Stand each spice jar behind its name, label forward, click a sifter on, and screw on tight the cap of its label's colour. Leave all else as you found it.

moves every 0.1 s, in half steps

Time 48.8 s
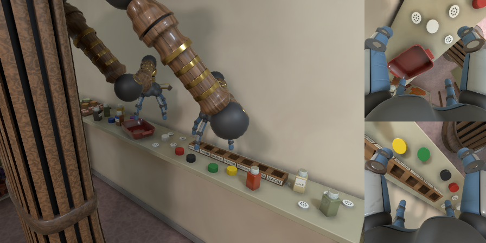C523 R535635516500600500427500568195t500390679i609500679m500609679r391500679e532569412 L455628587500600500573500431195t500610679i610500679m500390679r390500679e447564483

R496498500 L496500500i499500500m500501500r501500500
Rt500506500i494500500m500494500r506500500 L496498500t500494500i494500500m500506500r506500500
R498496500t500512500i489500500m500489500r511500500 L498496500t500488500i488500500m500512500r512500500
Rt500511500i489500500m500489500r511500500 L498496500t500489500i488500500m500511500r512500500
Rt500508500i489500500m500489500r511500500 Lt500492500i489500500m500511500r511500500
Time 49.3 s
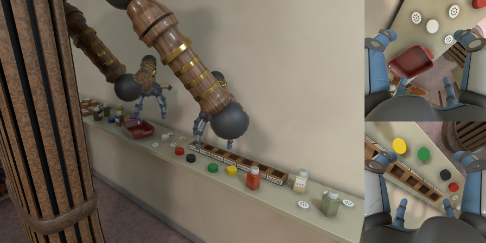C523 R535635516500600500427500568178t500402679i599500679m500599679r401500679e532569412 L455628587500600500573500431177t500599679i598500679m500402679r402500679e447564483

R496498500t500505500i489500500m500489500r511500500 Lt500494500i489500500m500511500r511500500
Rt500505500i489500500m500489500r511500500 Lt500495500i489500500m500511500r511500500
Rt500506500i489500500m500489500r511500500 Lt500494500i489500500m500511500r511500500
Rt500507500i489500500m500489500r511500500 Lt500493500i489500500m500511500r511500500
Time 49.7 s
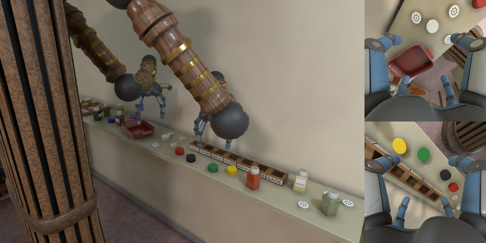C523 R535635516500600500427500568157t500409679i585500679m500585679r415500679e532569412 L455628587500600500573500431156t500591679i585500679m500415679r415500679e447564483

Rt500508500i489500500m500489500r511500500 Lt500492500i489500500m500511500r511500500
R494496499t500508500i489500500m500489500r511500500 L494498499t500491500i489500500m500511500r511500500
Rt500509500i489500500m500489500r511500500 Lt500491500i488500500m500512500r512500500
Rt500509500i488500500m500488500r512500500 Lt500491500i488500500m500512500r512500500
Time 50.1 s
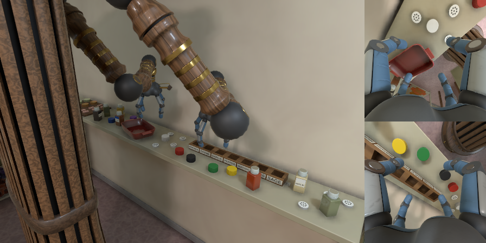C523 R535635516500600500427500568133t500420679i572500679m500572679r428500679e532569412 L455628587500600500573500431131t500580679i571500679m500429679r429500679e447564483

Rt500509500i488500500m500488500r512500500 Lt500491500i488500500m500512500r512500500
Rt500509500i488500500m500488500r512500500 Lt500491500i488500500m500512500r512500500
Rt500511500i488500500m500488500r512500500 Lt500489500i488500500m500512500r512500500
Rt500512500i487500500m500487500r513500500 Lt500488500i487500500m500513500r513500500
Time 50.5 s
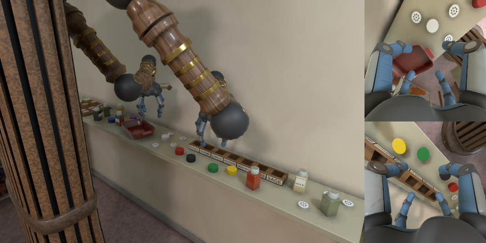C523 R535635516500600500427500568106t500432679i557500679m500557679r443500679e532569412 L455628587500600500573500431104t500568679i556500679m500443679r444500679e447564483

Rt500512500i487500500m500487500r513500500 Lt500488500i487500500m500513500r513500500
Rt500513500i487500500m500487500r513500500 Lt500487500i488500500m500512500r512500500
Rt500513499i494500499m500494499r506500499 Lt500487500i494500500m500506500r506500500
Rt500513499i495500499m500495499r505500499 Lt500487500i496500500m500504500r504500500
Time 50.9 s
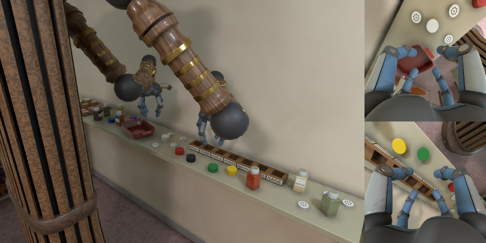C523 R535635516500600500427500568074t500449679i543500679m500543679r457500679e532569412 L455628587500600500573500431074t500551679i542500679m500457679r458500679e447564483

Rt500502499i496500499m500496499r504500499 Lt500498499i496500499m500504499r504500499
Rt500504499i488500497m500488497r512500497 Lt500494497i488500496m500513496r512500496
Rt500503500i499500500m500499500r501500500 Lt500495500i499500500m500501500r501500500
Lt500493499i494500498m500506498r506500498
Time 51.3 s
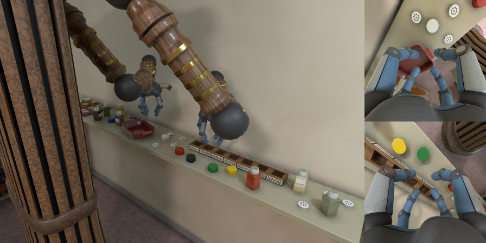C523 R535635516500600500427500568060t500456678i535500677m500535677r465500677e532569412 L455628587500600500573500431057t500542678i535500677m500465677r465500677e447564483

Rt500503501 L496500501t500502502i505500502m500494502r495500502
Rt500502499i496500499m500496499r504500499 L496502503t500500501
Rt500500501i501500501m500501501r499500501 L496502503502500498500e489510505
Rt500501501i502500501m500502501r498500501 L495502505504498499500e484514502
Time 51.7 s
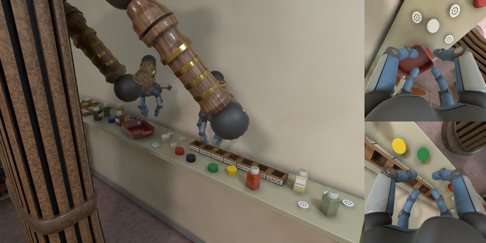C523 R535635516500600500427500568059t500458678i537500678m500537678r463500678e532569412 L455628588500600501573501431061t500541679i539500679m500460679r461500679e446565484

Rt500501501 L495502505e485514504
L495504507502500498500i501500500r499500500e483516506
L493506509504500499500e479518507
L493504509504498499500e477518505
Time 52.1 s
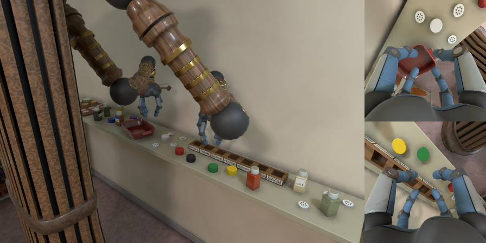C523 R535635516500600500427500568061t500459679i540500679m500540679r460500679e532569412 L454629590500600504573502432061t500540679i540500679m500460679r460500679e441569484

L493504511504498497500e475520509
L495506511504500497500e471522508
L494506513506500497500e467524510
L494506513506498497500e464526512
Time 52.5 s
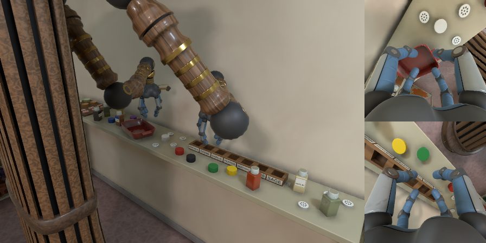C523 R535635516500600500427500568061t500459679i540500679m500540679r460500679e532568412 L454631593502600507574504433061t500540679i540500679m500460679r460500679e434574485

L494504513504498497500e464526514
L494504513504500497500e460526515
L494506515506500497500e456528517
L494506515507500495500e453528518
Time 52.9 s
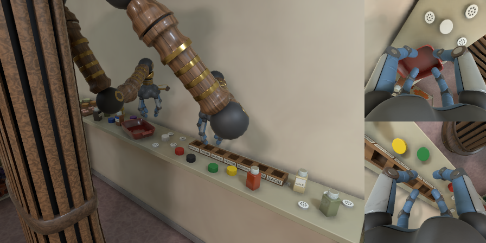C523 R535635516500600500427500568061t500459679i540500679m500540679r460500679e532569412 L453632596504599512575505434061t500540679i540500679m500460679r460500679e425580488

L494504515505500495500e451526520
L494502515505500495500e449526524
L494504515505500495500e446526526
L494504513505500495500e446524528
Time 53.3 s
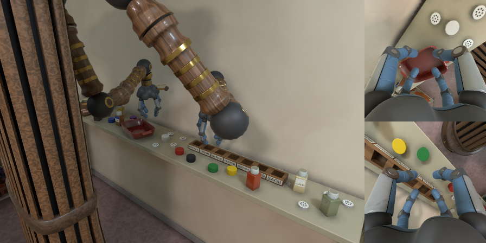C523 R535635516500600500427500568061t500459679i540500679m500540679r460500679e532569412 L453633600507599516575505434061t500540679i540500679m500460679r460500679e413586493

L496502514505502495500e444522529
L496500514503502494500e443520533
L495500511503502494500e441518537
L495500511503502494500e439516539
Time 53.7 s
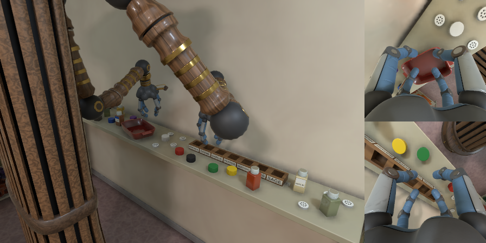C523 R535635516500600500427500568061t500459679i540500679m500540679r460500679e532569412 L452633603510598518574505433061t500540679i540500679m500460679r460500679e400591499

L495500511e441512541
L495500509500502496500e440510543
L495500507501504494500e438508545
L495498505e440506545
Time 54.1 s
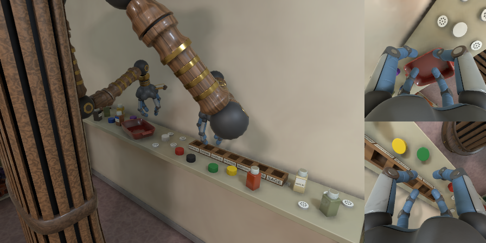C523 R535635516500600500427500568061t500459679i540500679m500540679r460500679e532569412 L452633605513597519573504432061t500540679i540500679m500460679r460500679e386593509

L493496505499502496500e440502549
L490498503499504496500e439498551
L492496501497504496500e439496553
L488496502e441492557
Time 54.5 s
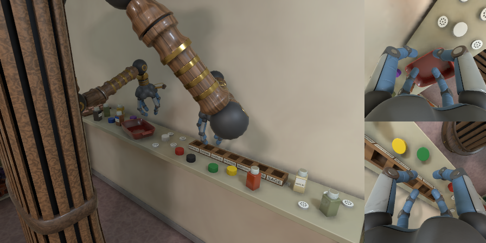C523 R535635516500600500427500568061t500459679i540500679m500540679r460500679e532569412 L452633607515597518572501431061t500540679i540500679m500460679r460500679e374593519

L492494501496502498500e444488558
L490494501496504500500e446486558
L490494501496504500500e450482558
L490494499496502500500e452480559
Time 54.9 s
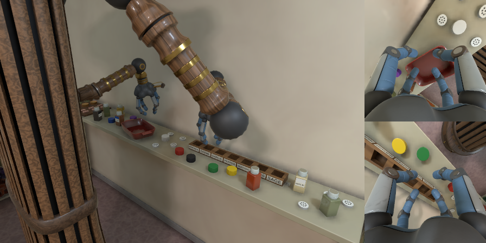C523 R535635516500600500427500568061t500459679i540500679m500540679r460500679e532569412 L450632607516598515571500429061t500540679i540500679m500460679r460500679e362590531

L488494499494502501500e456478559
L488492499494502501500e463476558
L488490499494500501500e465474556
L486490498494500501500e467472556
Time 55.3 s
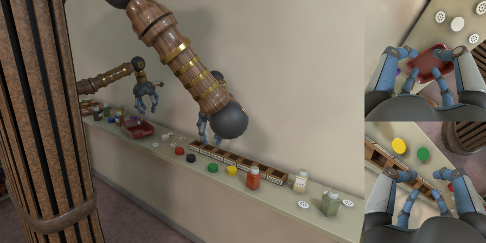C523 R535635517500600500427500568061t500459679i540500679m500540679r460500679e532569412 L448630607514598511570498429061t500540679i540500679m500460679r460500679e353585544

L486490498496502503500e469470555
L486490500496500503500e473468553
L488490499494500503500e477468552
L486490498494500503500e480468550
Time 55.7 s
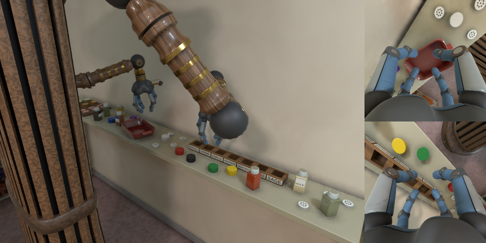C523 R535635517500600500427500568061t500459679i540500679m500540679r460500679e532568412 L445628607511599508570497429061t500540679i540500679m500460679r460500679e346578555

L486490498496500503500e482468548
L486488498495500505500e484468546
L486488500495498505500e489470543
L488488501496498503500e489470539
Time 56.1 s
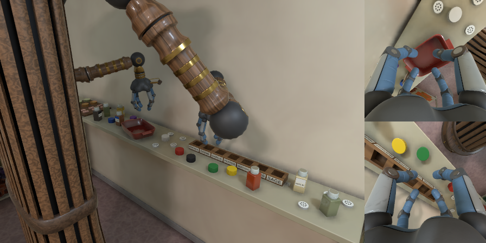C523 R535635517500600500427500568061t500459679i540500679m500540679r460500679e532569412 L442626607507600505571498430061t500540679i540500679m500460679r460500679e341571564

L488490499496500503500e489470537
L488490499498500504500e492472535
L488490499498498504500e494474532
L490488499498498504500e498476530
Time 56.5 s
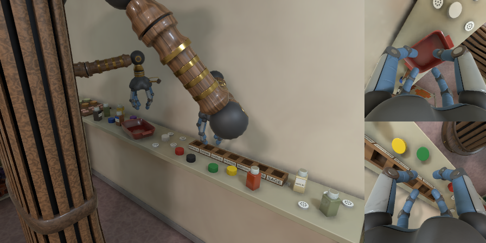C523 R535635517500600500427500568061t500459679i540500679m500540679r460500679e532569412 L440624607504600503572499430061t500540679i540500679m500460679r460500679e338565571

L492490499498498504500e501478526
L492492499498498504500e501480522
L492492497498500504500e500482520
L492492497e500484518
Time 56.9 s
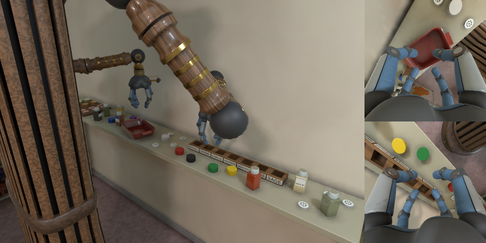C523 R535635517500600500427500568061t500459679i540500679m500540679r460500679e532569412 L438623608501600501572500431061t500540679i540500679m500460679r460500679e337560576

L494494497498500502500e502488514
L496496500500498502500e504490513
L496496500e503494508
Le503496506
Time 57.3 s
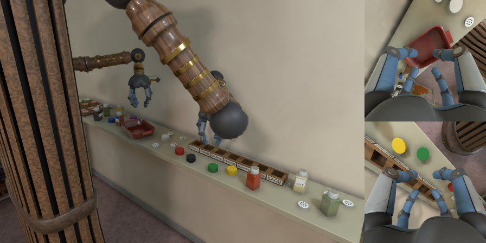C523 R535635517500600500427500568061t500459679i540500679m500540679r460500679e532569412 L437622608500600500573500431061t500540679i540500679m500460679r460500679e337558578

hold
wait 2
L500498496
hold
L500498496
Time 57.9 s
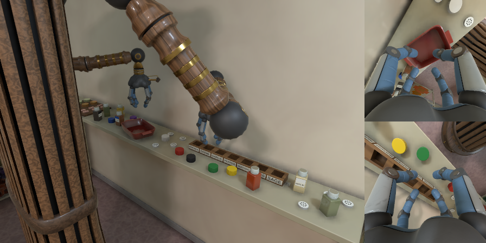C523 R535635517500600500427500568061t500459679i540500679m500540679r460500679e532569412 L437622608500600500573500431061t500540679i540500679m500460679r460500679e337558578

L500498496
hold
hold
R494498501500496500500 L492496499t500502500i502500500m500498500r498500500
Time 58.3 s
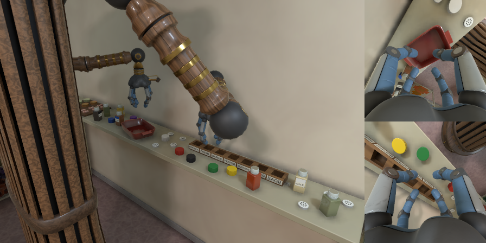C523 R534635517500600500427500568061t500459679i540500679m500540679r460500679e532569412 L437622607500600500573500431061t500540679i540500679m500460679r460500679e337558578

R481496504500490500500 L481492504t500507500i507500500m500493500r493500500
R456494515500478500500 L454484512
R430490526500464500500 L427476519
R407482533500452500500 L404468528e432472483
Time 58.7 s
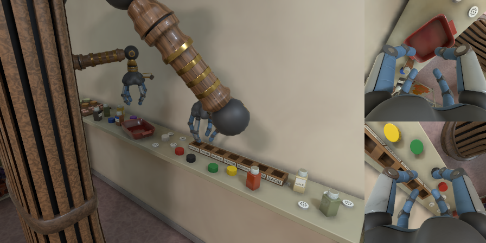C523 R523633521500600500414500551061t500459679i540500679m500540679r460500679e534568417 L425618611500600501573500431074t500547679i547500679m500453679r453500679e329556576

R394476539500444500500 L389464533e422464480
R390472543500442500500 L385466532e423464474
R390468541502442500500 L385472532e427466469
R390466541502442500500 L387482532e434468466
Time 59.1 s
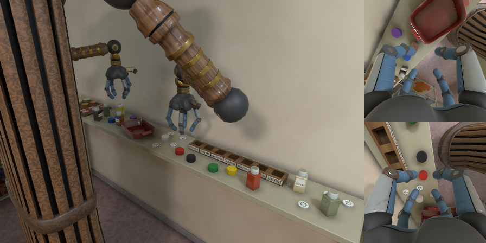C523 R498627531501600500400501508061t500459679i540500679m500540679r460500679e537564433 L399611619501600501573500431075t500547679i547500679m500453679r453500679e310549569

R390466541500442502500 L391490531e444476463
R392468541500442502500 L402494526e468506452
R392472539502442502500 L419496522e481514457
R390478539502442502500 L448498512
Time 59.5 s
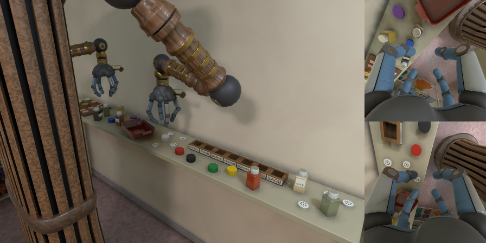C523 R474620541501600500407501463061t500459679i540500679m500540679r460500679e536559455 L379611625501600500573499431075t500547679i547500679m500453679r453500679e300548558

R390484541502442502500 L475498503
R392490541502442502500
R392494541502442502500 L500498498
R392498539502442502500
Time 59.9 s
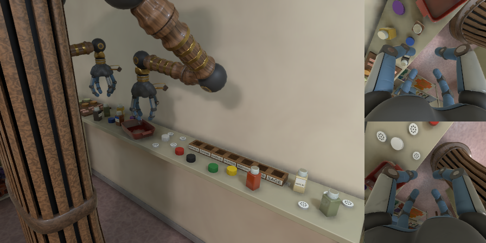C523 R449618551500600499433500425061t500459679i540500679m500540679r460500679e528553479 L377611626500600500573500431075t500547679i547500679m500453679r453500679e299547557

R394498539502444502500
R407498535502450500500
R422498527502458502500
R454498516502474502500
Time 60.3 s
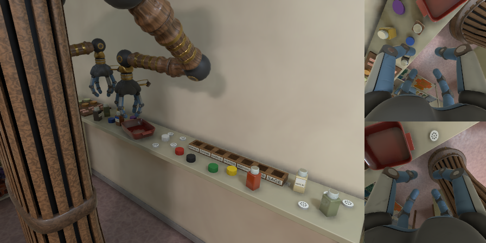C523 R429618559501600499464499407061t500459679i540500679m500540679r460500679e515547497 L377611626500600500573500431075t500547679i547500679m500453679r453500679e299547557

R479500507502488502500
hold
hold
R502498496
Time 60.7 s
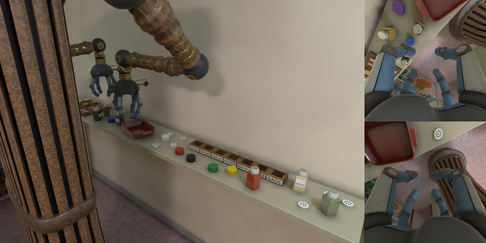C523 R428618560500600500467500406061t500459679i540500679m500540679r460500679e513546499 L378610626500600500573500431075t500547679i547500679m500453679r453500679e299547557

hold
hold
hold
R502498496
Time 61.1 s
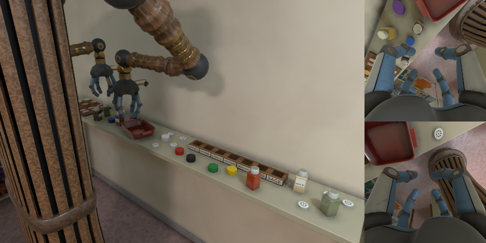C523 R428618560500600500467500406061t500459679i540500679m500540679r460500679e513546499 L377611626500600500573500431075t500547679i547500679m500453679r453500679e299547557

R505498495
hold
hold
hold
hold
